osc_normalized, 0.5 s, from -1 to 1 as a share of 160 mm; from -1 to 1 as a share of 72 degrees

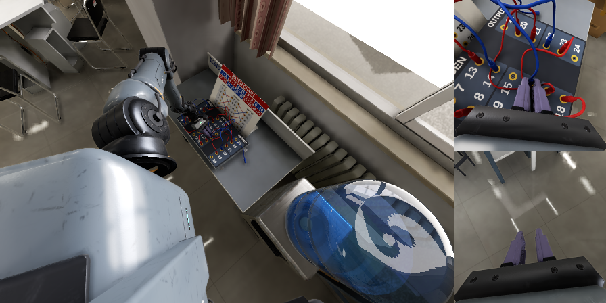R -278 33 820, -51 5 -86, -2 100 7, 24. L 192 524 871, 40 -53 -75, -80 -60 0, 10. Base. Head 74 69. Camera 175 54 1744, 10 35 -93, 96 -27 0

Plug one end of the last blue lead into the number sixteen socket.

[0.000, 0.000, 0.000, 0.000, 0.000, 0.000, 0.49, -0.001, 0.000, 0.006, -0.004, -0.003, -0.001, 0.48, 0.000, 0.000, 0.000, 0.000, 0.000]
